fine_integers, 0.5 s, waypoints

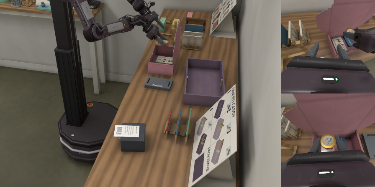R 547 21 1012, 78 2 -62, 3 -100 0, 50. L 495 153 1033, 76 -30 -58, -36 -93 0, 63. Base. Camera 819 -1814 1984, -18 78 -60, 97 23 0
54734,2073,101201,-28191,-472,-13613,5014,49507,15286,103300,26056,-4857,13416,6253,0,0,0

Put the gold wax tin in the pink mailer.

59126,3345,93161,-29176,-43,-11718,4485,48518,18898,103984,25610,-5608,13349,6253,-5,-1,-1
